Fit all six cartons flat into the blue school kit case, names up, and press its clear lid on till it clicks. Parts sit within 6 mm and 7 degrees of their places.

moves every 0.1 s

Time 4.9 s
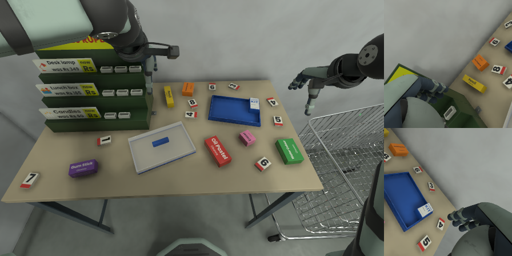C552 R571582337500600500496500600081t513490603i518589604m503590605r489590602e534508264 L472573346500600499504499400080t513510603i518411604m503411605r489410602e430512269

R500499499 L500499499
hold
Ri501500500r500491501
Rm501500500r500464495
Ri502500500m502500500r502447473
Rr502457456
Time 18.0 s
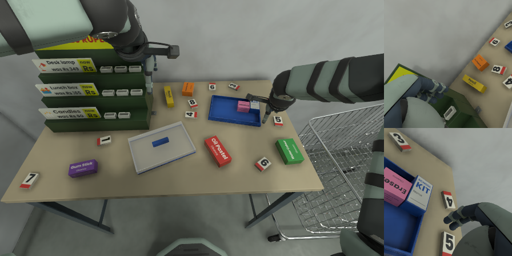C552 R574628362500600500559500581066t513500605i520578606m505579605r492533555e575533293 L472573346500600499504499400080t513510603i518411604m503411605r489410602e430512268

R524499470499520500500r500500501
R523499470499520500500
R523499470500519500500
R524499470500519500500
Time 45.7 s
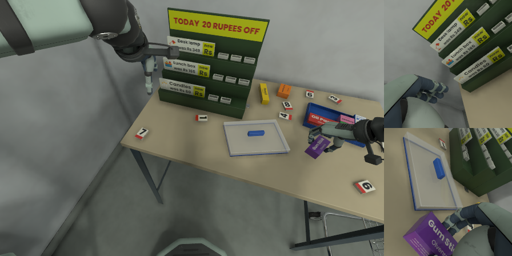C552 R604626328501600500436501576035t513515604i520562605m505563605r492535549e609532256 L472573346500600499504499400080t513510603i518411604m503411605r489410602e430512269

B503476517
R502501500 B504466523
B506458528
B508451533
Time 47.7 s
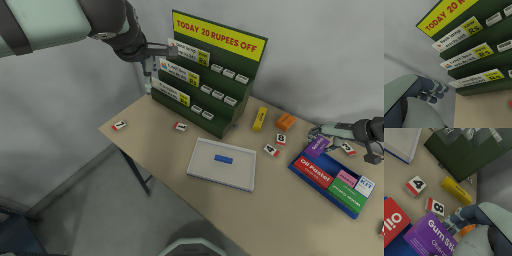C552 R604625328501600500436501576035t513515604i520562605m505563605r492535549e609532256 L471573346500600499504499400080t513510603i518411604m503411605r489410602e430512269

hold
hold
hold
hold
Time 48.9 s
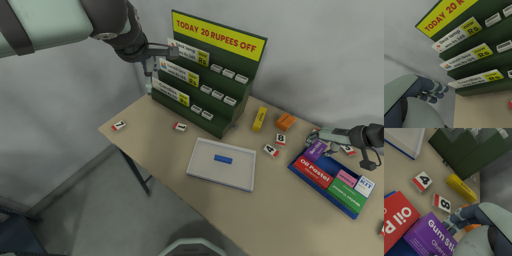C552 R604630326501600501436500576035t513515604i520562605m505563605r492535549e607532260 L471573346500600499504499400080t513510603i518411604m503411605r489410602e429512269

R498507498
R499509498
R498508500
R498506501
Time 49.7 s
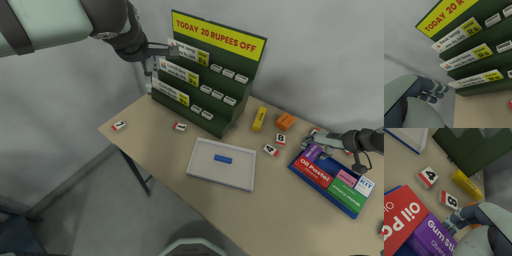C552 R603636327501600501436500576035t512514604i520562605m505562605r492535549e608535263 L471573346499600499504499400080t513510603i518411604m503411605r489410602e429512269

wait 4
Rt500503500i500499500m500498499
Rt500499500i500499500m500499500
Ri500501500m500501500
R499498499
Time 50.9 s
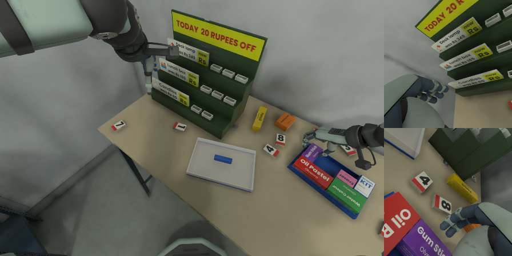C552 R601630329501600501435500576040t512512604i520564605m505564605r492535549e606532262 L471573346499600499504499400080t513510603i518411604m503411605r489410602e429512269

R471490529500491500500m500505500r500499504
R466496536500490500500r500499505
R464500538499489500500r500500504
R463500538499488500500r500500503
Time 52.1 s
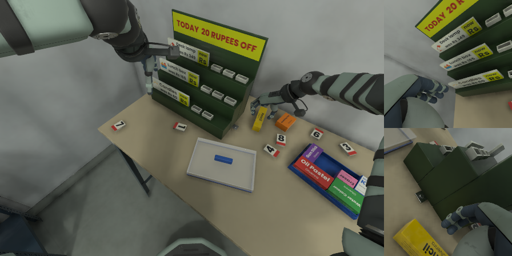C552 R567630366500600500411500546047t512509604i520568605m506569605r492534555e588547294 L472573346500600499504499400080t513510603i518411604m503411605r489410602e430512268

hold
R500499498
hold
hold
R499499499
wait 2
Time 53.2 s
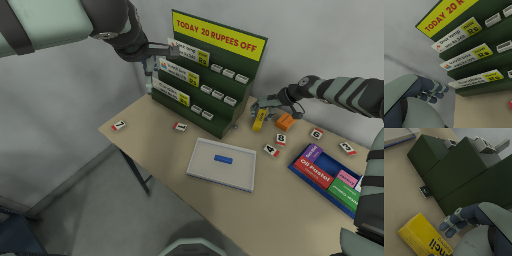C552 R568635366501600499411501546031t512517604i520560605m506561605r492534555e587550296 L472573346500600499504499400080t513510603i518411604m503411605r489410602e430512268

R499510499i499499500m500498500
Rt500499500i499500500m500499500
Ri500497500m500496500
Rt501503500i500498500m500497500
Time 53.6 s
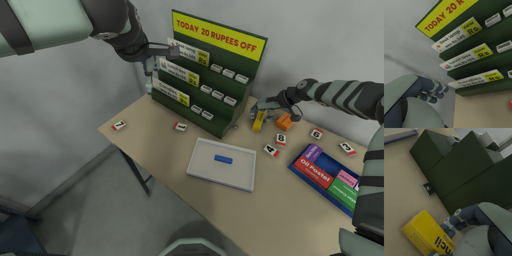C552 R568637366501600499411501546028t512517604i520558605m506558605r492534555e587551297 L472573346500600499504499400080t513510603i518411604m503411605r489410602e430512268

Rt501508499i500497500m500497499r500500498
hold
R499496499t500508498i500496499m500496498r500500497
R499486499501502500500t500507499i500495499m500495499
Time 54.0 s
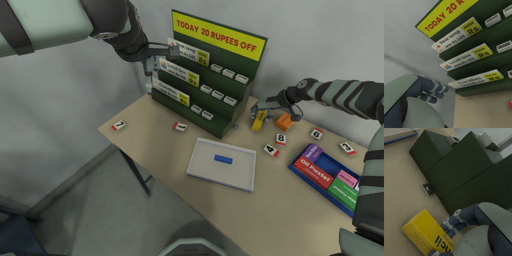C552 R568636366501600499411501546025t513520604i520558605m506558605r492534552e587551296 L472573346500600499504499400080t513510603i518411604m503411605r489410602e430512268

R500474498501504500500r500500498
R503469494500510499500r500500498
R508472490500516499500
R513478486500519500500i499497499r500500498
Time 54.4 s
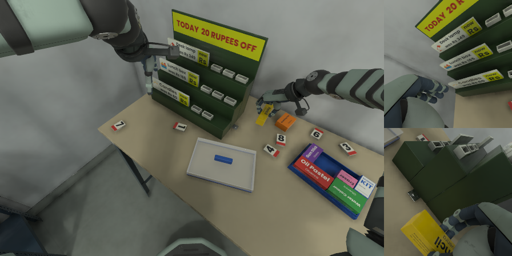C552 R570625364501600500420501560025t512519605i520557605m506557605r492534550e588541291 L472573346500600499504499400080t513510603i518411604m503411605r489410602e430512268

R517486483500519500500
R519493482500519500500
R519497481500519500500r499501499e513488479
R519498481500520500500
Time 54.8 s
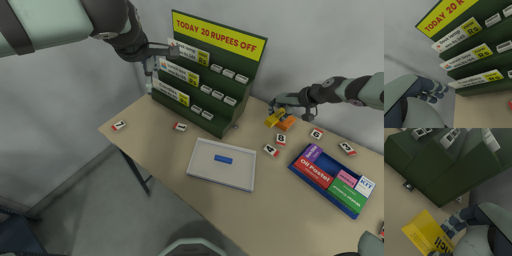C552 R578622357501600500440501580025t512519605i520557605m506557605r492534549e593533281 L472573346500600499504499400080t513510603i518411604m503411605r489410602e430512269

R518499482500519500500
R518499483500519500500
R518499483499519500500
R518499482500519500500
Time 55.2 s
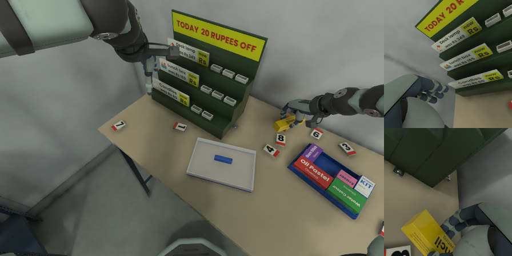C552 R586622350500600499465501594025t512519605i520557605m506557605r491535548e597529273 L472573346500600499504499400080t513510603i518411604m503411605r489410602e430512269

R517499482500519499500
R517499483500519499500
R517499483500519500500
R517500483500519500500
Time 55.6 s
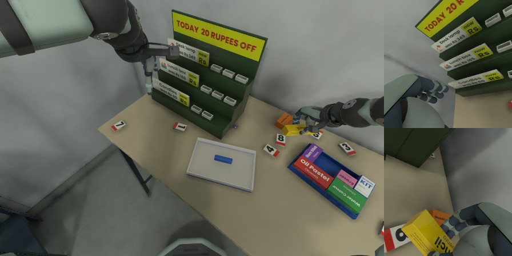C552 R593623343500600499492501600025t512519605i520557605m506557605r491535548e599526267 L472573346500600499504499400080t513510603i518411604m503411605r489410602e430512269

R517499483500519500500
R517499483500519500500
R517499483500519500500
R518499482500520500500
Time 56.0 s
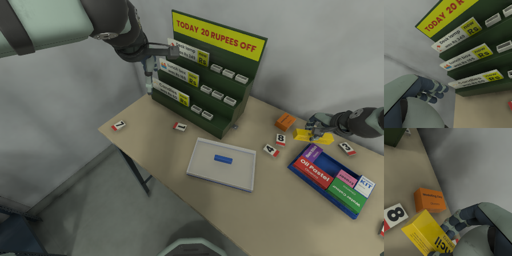C552 R601623336500600499520501598025t512519605i520557605m506557605r491535548e598524262 L472573346500600499504499400080t513510603i518411604m503411605r489410602e430512269

R518499482500520500500
R518500482500519500500
R518500482500519500500e488491503
R519500481499519500500e479487510
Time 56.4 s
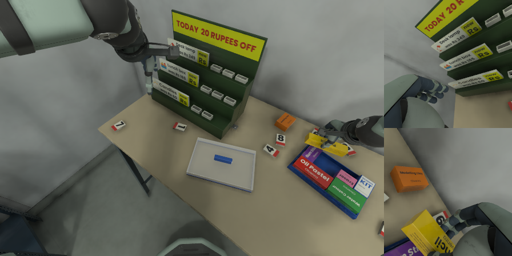C552 R609623329500600499547501588025t512519605i520557605m506557605r491535548e596521261 L472573346499600499504499400080t513510603i518411604m503411605r489410602e430512269

R519500481499519500500e474487514
R519500481500519500500e478491513
R520501480500519500500e481494513
R518503482500517500500e485498514
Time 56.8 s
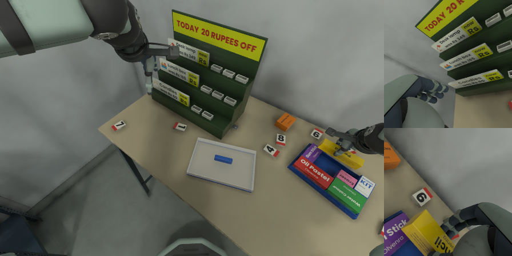C552 R618623321499600499569501573025t512519605i520557605m506557605r491535548e587516265 L472573346500600499504499400080t513510603i518411604m503411605r489410602e430512269

R514506485500515500500e491502513
R508505491500509499500
hold
hold
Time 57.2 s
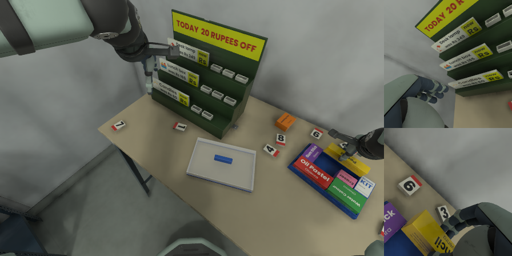C552 R621625319500600499576501565025t512519605i520557605m506557605r491535548e585517269 L472573346499600499504499400080t513510603i518411604m503411605r489410602e430512269

R499498499500500500500
hold
R499499499
R498503498498500499500
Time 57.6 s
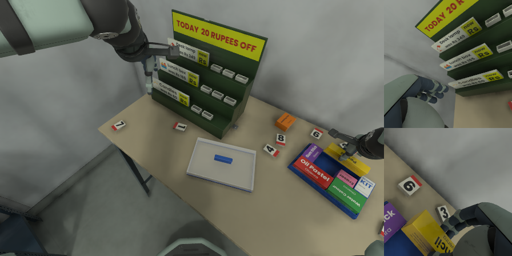C552 R621625319500600499576501565025t512519605i520557605m506557605r491535548e585517269 L472573346500600499504499400080t513510603i518411604m503411605r489410602e430512269

R496506497496500497500
R497505497
R498503498
R499504498
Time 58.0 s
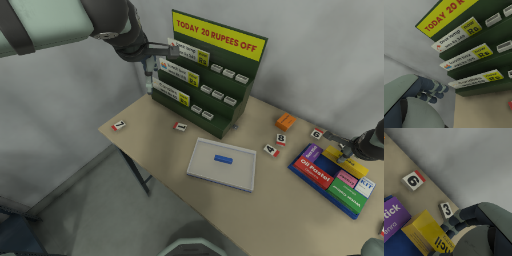C552 R620628318503600496576501565025t512519605i520557605m506557605r491535548e584518272 L472573346500600499504499400080t513510603i518411604m503411605r489410602e430512269

R499507498
R499507499
R498506499
R498506499
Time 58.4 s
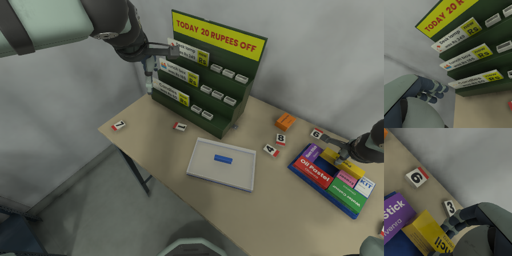C552 R620631318502600496576501565025t512519605i520557605m506557605r491535548e584520274 L472573346499600499504499400080t513510603i518411604m503411605r489410602e430512269

R498508498
R500508499
R501506500
R500504500
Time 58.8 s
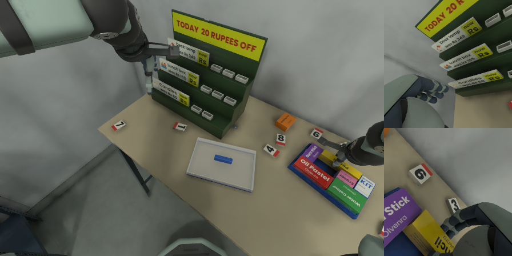C552 R620634318502600496576501565025t512519605i520557605m506557605r491535548e586522276 L472573346500600499504499400080t513510603i518411604m503411605r489410602e430512269

R499503499
R499502499500500500500
hold
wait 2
Rt500504499i500499500m500498499
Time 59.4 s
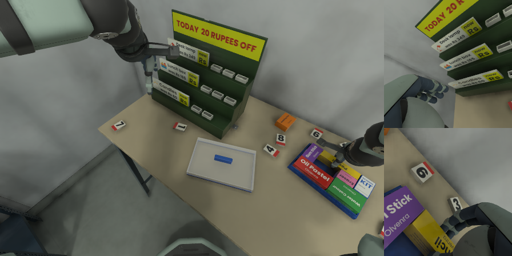C552 R620635318502600495576501565025t512519605i520557605m506557605r491535548e586523277 L472573346500600499504499400080t513510603i518411604m503411605r489410602e430512269

Rt501500500i500499500m500499500
Rt500499500i500501500m500501500
R499497499
R499490499t500499500i500502500m500502500
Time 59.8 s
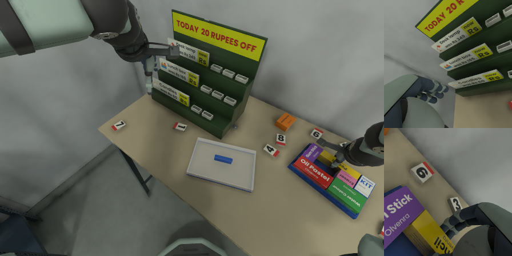C552 R620635318502600495576501565028t513517605i520558605m506558606r491535548e586523276 L472573346500600499504499400080t513510603i518411604m503411605r489410602e430512269

R499482500500499500500t500501500i500501500m500501500
R495480506500494500500t500497500i500503500m500503500
R491484512500488500500t500494500i500507500m500507500r500499503
R489490517500484500500t500492500i500510500m500510500r500499505
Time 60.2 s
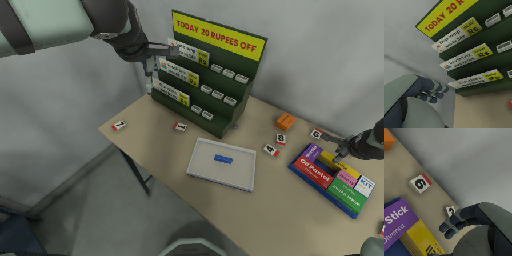C552 R619628321503600496571501571034t513515605i520562605m506561606r491535549e584519273 L472573346500600499504499400080t513510603i518411604m503411605r489410602e430512269

R488495519500482500500t500490500i500512500m500511500
R488498519500481500500t500490500i500512500m499511500r500500504
R488499518500481500500t500490500i500511500m499511500
R488499517500481501500i500506500
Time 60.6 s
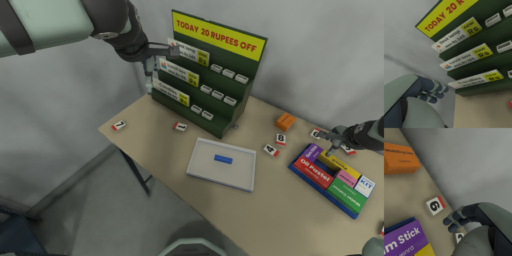C552 R614627329503600496549502587060t512503605i520577605m505575606r491534555e586520272 L472573346500600499504499400080t513510603i518411604m503411605r489410602e430512269

R488499517500481501500
R489499516500481500500
R489500516500481500500
R489499517500481501500
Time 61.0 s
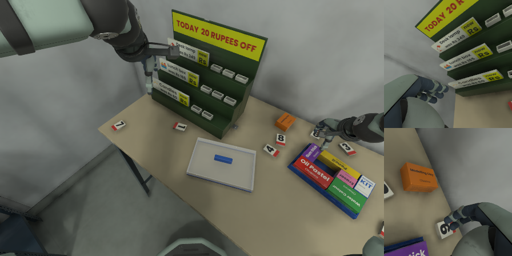C552 R609628336504600496524503597067t512500605i520579605m505579606r491534555e589522273 L472573346500600499504499400080t513510603i518411604m503411605r489410602e430512269

R489499517500481501500
R489499516500481501500
R489499516501481500500
R489499516501481500500
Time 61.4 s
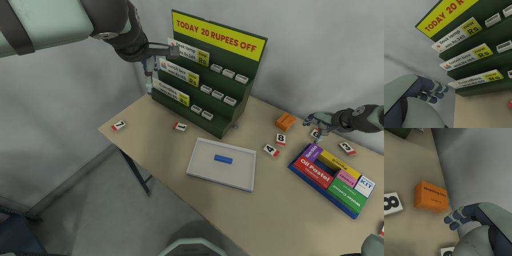C552 R605628344503600497496503600067t512500605i520579605m505579606r491534555e591526276 L472573346500600499504499400080t513510603i518411604m503411605r489410602e430512269

R489499516500481501500
R489499516500482501500
R489500517501482501500
R489500517501481501500
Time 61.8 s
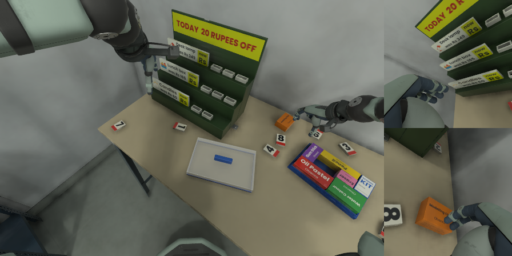C552 R601628351503600498469502595067t512500605i520579605m505579606r491534555e592531280 L472573346500600499504499400080t513510603i518411604m503411605r489410602e430512269

R488499517500481501500
R487499519500481501500
R487500519501482501500
R488501518501483501500
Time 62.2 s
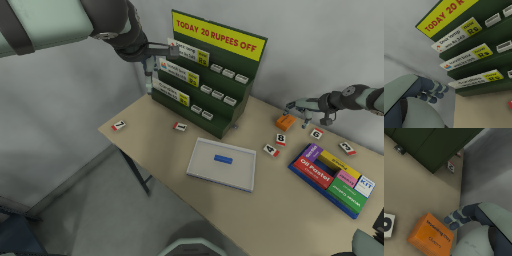C552 R596628359502600499444502583067t512500605i520579605m505579606r491534555e593539286 L472573346500600499504499400080t513510603i518411604m503411605r489410602e430512269

R489501516501485500500
R493500509500490500500
hold
hold
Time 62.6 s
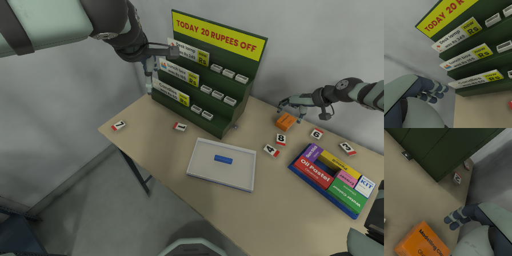C552 R594629364501600499432501574067t512500605i520579605m505579606r491534555e593545289 L472573346500600499504499400080t513510603i518411604m503411605r489410602e430512268

R499499498
R500500499i500498500m500499500
R500506501t500503500i500495500m500495500
R501513502500500501500t500507500i500492500m500492500
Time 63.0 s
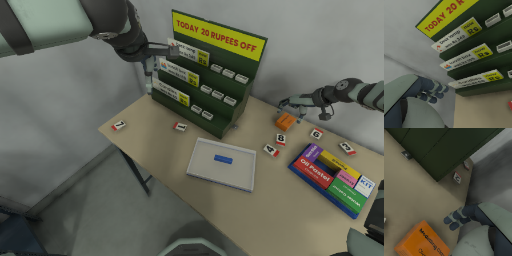C552 R594630364501600499433501574064t512500605i520577605m505578606r491534555e593546290 L472573346500600499504499400080t513510603i518411604m503411605r489410602e430512269

R501517501t500510500i500490500m500490500
R500517500t500509500i500495500m500495500
R499510499t500507500i500495500m500495500
Rt500498500i500499500m500499500
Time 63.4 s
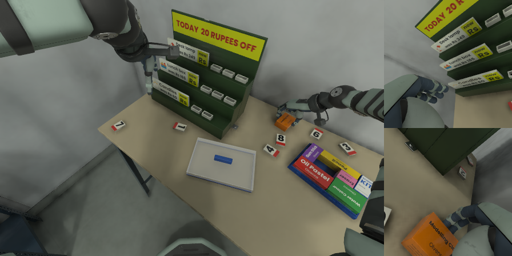C552 R594636365500600499433501574047t513509605i520569605m505569606r491534555e594551292 L472573346499600499504499400080t513510603i518411604m503411605r489410602e429512268

Rt500501500i500497500m500497499
Rt501504500i500496500m500497499r501500497
hold
Rt500506499m500496499
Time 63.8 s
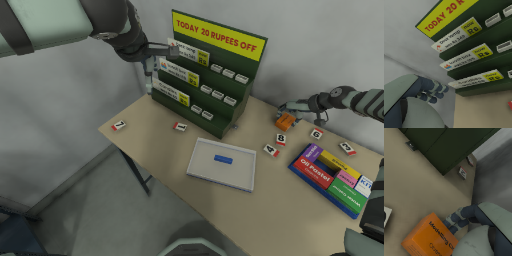C552 R594636365500600499433501574046t513509605i520567605m505567605r492534553e594551292 L472573346500600499504499400080t513510603i518411604m503411605r489410602e430512268

R499497498500501500500i500496499r500500498
R499486498500502500500t500506499r500500498
R499474497500505500500t500507500i500495500m500496500r500500498
R500469492500511500500r500500498
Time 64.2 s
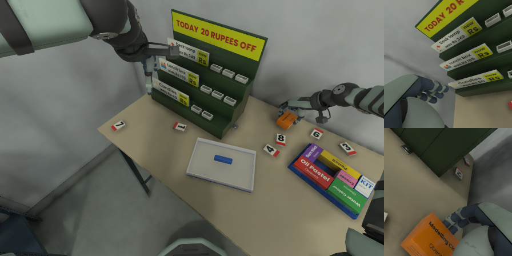C552 R594632364500600499435501576045t512509604i520566605m505567605r492534551e593547290 L472573346499600499504499400080t513510603i518411604m503411605r489410602e429512268

R503473485500517499500
R505481480500519499500
R507489477500520500500t501508499r500501499
R507495476500520500500
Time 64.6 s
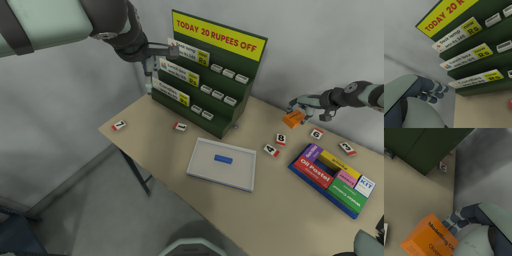C552 R597624357500600499457501590045t512508605i520566606m505566605r492534549e592533282 L472573346500600499504499400080t513510603i518411604m503411605r489410602e430512269

R507497476500520500500e500482482
R507498476500520500500
R506499476500520500500
R506499477499520500500
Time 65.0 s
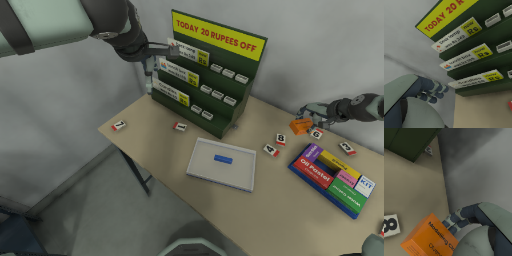C552 R600624348500600499485500599045t513509604i520566606m505566605r492535549e591526275 L472573346499600499504499400080t513510603i518411604m503411605r489410602e430512269

R506499478499520500500
R507499477500520499500
R506500477500519499500
R506499477500519500500
